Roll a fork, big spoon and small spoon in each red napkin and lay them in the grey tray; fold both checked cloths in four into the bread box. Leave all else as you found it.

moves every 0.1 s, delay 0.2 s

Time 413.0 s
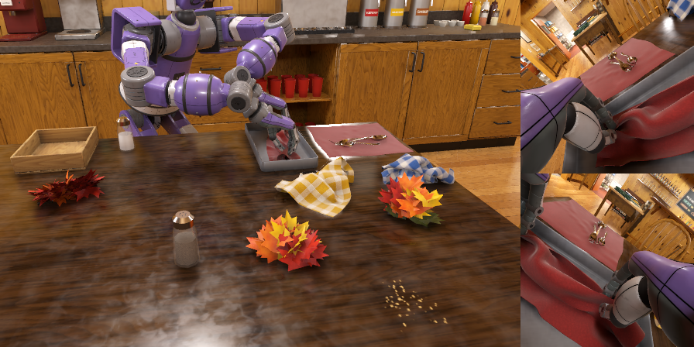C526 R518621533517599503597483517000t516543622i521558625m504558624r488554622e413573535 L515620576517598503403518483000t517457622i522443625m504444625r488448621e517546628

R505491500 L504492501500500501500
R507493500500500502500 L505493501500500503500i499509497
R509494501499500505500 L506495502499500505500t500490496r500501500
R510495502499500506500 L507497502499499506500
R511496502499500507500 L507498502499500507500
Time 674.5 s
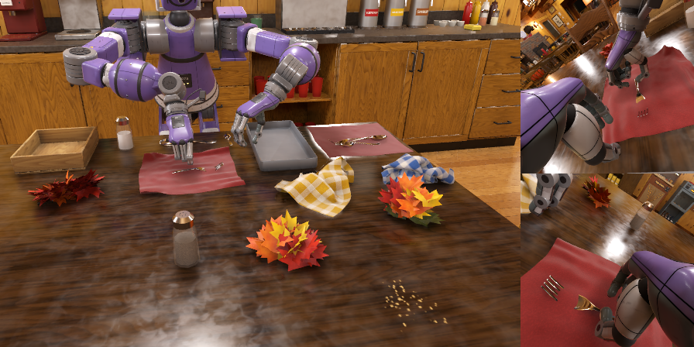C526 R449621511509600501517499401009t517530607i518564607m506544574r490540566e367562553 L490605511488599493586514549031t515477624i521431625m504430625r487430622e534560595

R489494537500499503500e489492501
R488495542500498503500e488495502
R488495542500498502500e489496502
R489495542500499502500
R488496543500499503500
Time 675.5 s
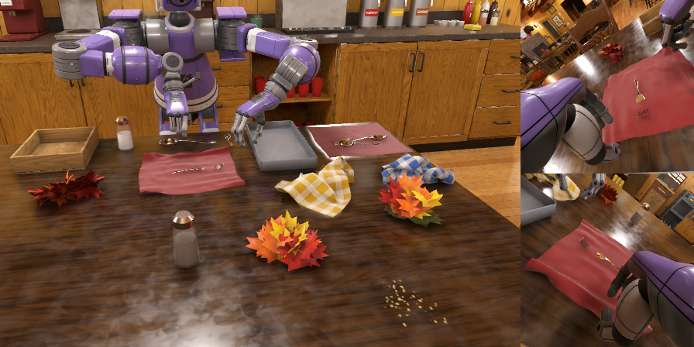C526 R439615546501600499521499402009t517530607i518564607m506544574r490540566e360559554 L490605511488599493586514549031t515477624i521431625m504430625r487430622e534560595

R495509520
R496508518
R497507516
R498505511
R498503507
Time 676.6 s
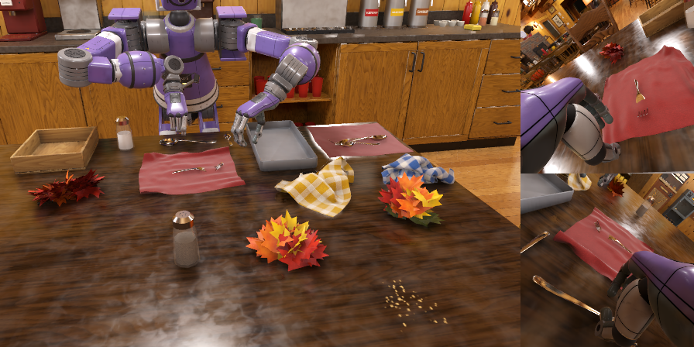C526 R435620563500600500522500402009t517530607i518564607m506544574r490540566e362564554 L490605511488599493586514549031t515477624i521431625m504430625r487430622e534560595

R500504502500501500500
R500505502
R500506502
R500506502
R499506502
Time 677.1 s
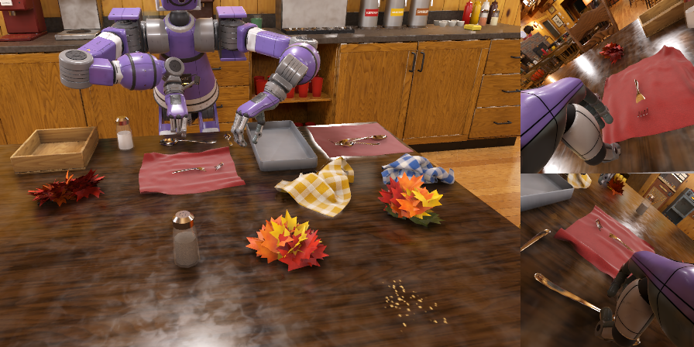C526 R435622563500600500521500402009t517530607i518564607m506544574r490540566e363565554 L490605511488599493586514549031t515477624i521431625m504430625r487430622e534560595

R499505502500501500500
R500505502
R500506501e502502500
R500506501e501500499
R500505500
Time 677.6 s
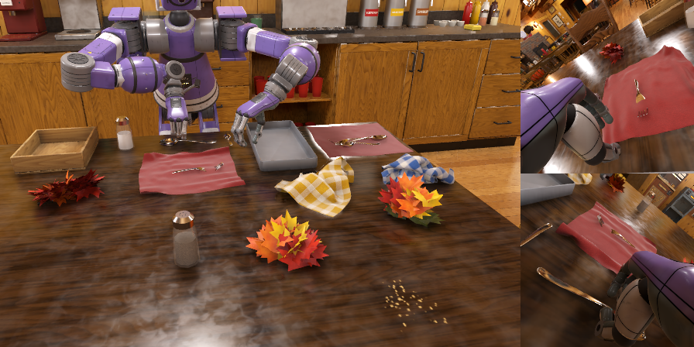C526 R435625564500600500520500402009t517530607i518564607m506544574r490540566e363567555 L490605511488599493586514549031t515477624i521431625m504430625r487430622e534560595

R500505500
R500505500
R500504500
hold
R500501500
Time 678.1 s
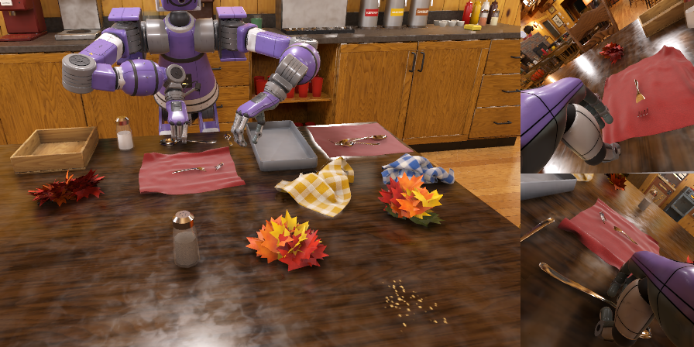C526 R435628564500600500520500402009t517530607i518564607m506544574r490540566e364568555 L490605511488599493586514549031t515477624i521431625m504430625r487430622e534560595

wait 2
Rt500501499
Rt500505500i500495501
hold
Ri500495500
Rt500502500i501494499
Ri501494500
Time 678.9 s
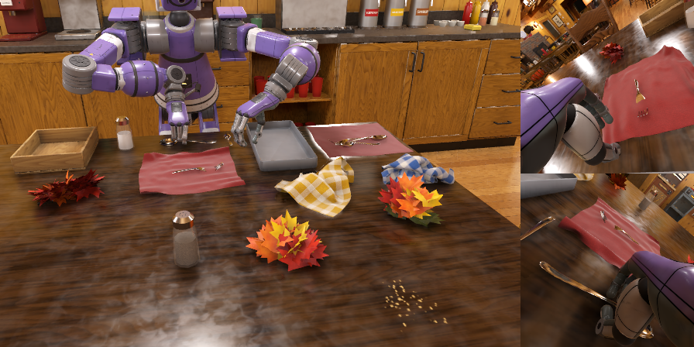C526 R435628564500600500520500402003t517534607i518560609m506544574r490540566e364569555 L490605511488599493586514549031t515477624i521431625m504430625r487430622e534560595

Rt500501500i501495500
Rt500502500i500495500
Rt500500499i500498499
Rt501502497i501497497m500500498r500500499
Rt501505496i501495496m500500497r500500497
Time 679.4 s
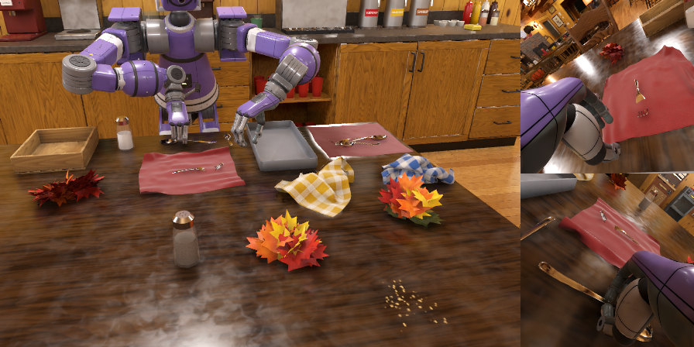C526 R435628564500600500520500402000t517536607i519554609m506544574r490540566e364569555 L490605511488599493586514549031t515477624i521431625m504430625r487430622e534560595

Rm500500497
Rt501506498i501495498m500500497r500500497
Rm500500497r500500497
Rm500500497
Ri501494497m500500497r500500497
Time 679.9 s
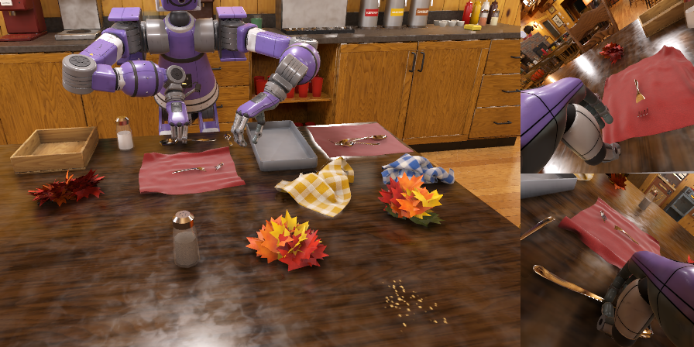C526 R435628564500600500520500402000t518536605i519553607m506544571r490540562e364569555 L490605511488599493586514549031t515477624i521431625m504430625r487430622e534560595

Rm500500497r500501497
hold
Rm500500497r500501498
hold
hold
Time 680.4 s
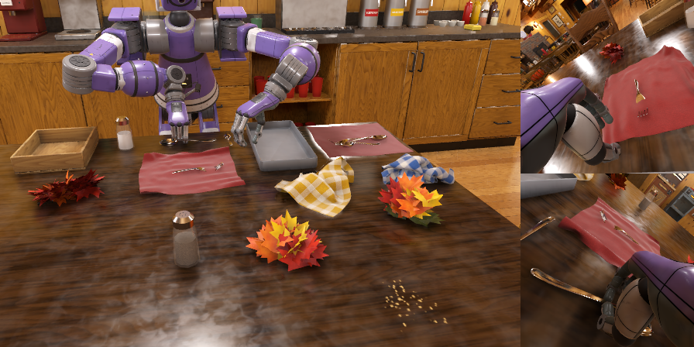C526 R435628564500600500520500402000t518537606i520552608m506544566r490541558e364569555 L490605511488599493586514549031t515477624i521431625m504430625r487430622e534560595

Rm500501498r500501499
R500498500
R500497500
R500495500
R499495500t500503499i499497498m500500501r500501500
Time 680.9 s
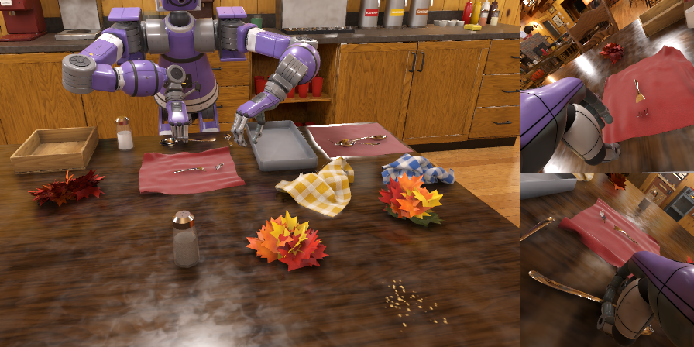C526 R435628564500600500520500402000t518537606i520551607m506545563r490542556e364569555 L490605511488599493586514549031t515477624i521431625m504430625r487430622e534560595

R500494500i500497498m500499502r500500501
R500494500m500499503r500500502
R501494499
R500494498t501503499m500500502r500499502
R501493496
